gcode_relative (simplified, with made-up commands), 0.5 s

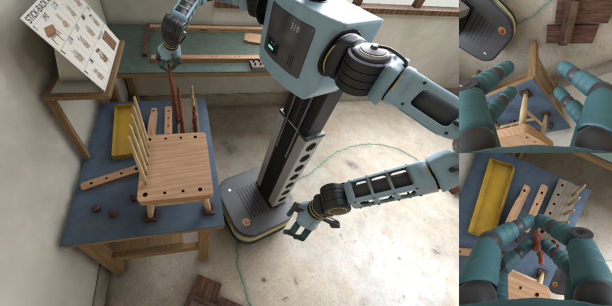R 385 -389 1052, 6 -48 -88, -99 -13 0, 0, tips 19 -8 131, 19 6 131, -19 13 132, -19 -11 132. L 198 380 864, 15 -15 -98, 71 71 0, 50, tips 19 33 131, 19 -33 131, -19 -33 131, -19 33 131. Base. Camera 580 531 1595, -33 -54 -77, -90 43 9

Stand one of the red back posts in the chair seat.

T1 G91 G1 X83.6 Y28.3 Z27.9 A-0.1 B-0.1 C18.2 S0.0
T2 G91 G1 X0.0 Y0.0 Z0.0 A0.0 B0.0 C0.0 S49.5
